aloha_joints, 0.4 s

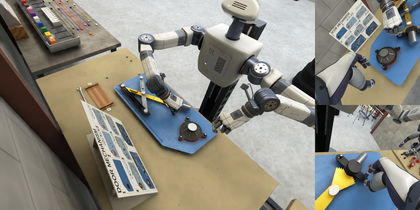R joints 90 19 -92 84 128 -72 -72, 465 45 62, -4 5 -100, -64 77 6, 0, tips 11 34 123, 17 55 125, 6 45 62, -10 43 56, -22 41 51. L joints 60 87 -39 131 90 -71 21, 421 299 162, 0 -1 -100, -91 42 0, 47, tips 15 -16 124, 24 -78 125, 6 -78 125, -10 -41 66, -21 -39 60. Torso joints 616. Base. Camera 946 420 826, -43 -47 -77, -78 62 6
[1.039, 1.512, -0.684, 2.293, 1.567, -1.245, 0.367, 0.48, 0.015, -0.016, 0.124, 0.024, -0.078, 0.125, 0.006, -0.078, 0.125, -0.010, -0.041, 0.066, -0.021, -0.039, 0.060, 1.563, 0.329, -1.609, 1.462, 2.237, -1.259, -1.250, 0.00, 0.011, 0.034, 0.123, 0.017, 0.055, 0.125, 0.006, 0.045, 0.062, -0.010, 0.043, 0.056, -0.022, 0.041, 0.051, 0.616, 0.000, 0.000, 0.000]

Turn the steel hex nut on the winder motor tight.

[1.039, 1.511, -0.685, 2.292, 1.566, -1.246, 0.366, 0.48, 0.015, -0.016, 0.124, 0.024, -0.078, 0.125, 0.006, -0.078, 0.125, -0.010, -0.041, 0.066, -0.021, -0.039, 0.060, 1.563, 0.343, -1.610, 1.477, 2.229, -1.231, -1.215, 0.00, 0.025, 0.063, 0.110, 0.022, 0.028, 0.111, 0.006, 0.045, 0.062, -0.010, 0.043, 0.056, -0.021, 0.041, 0.051, 0.616, 0.000, 0.000, 0.000]
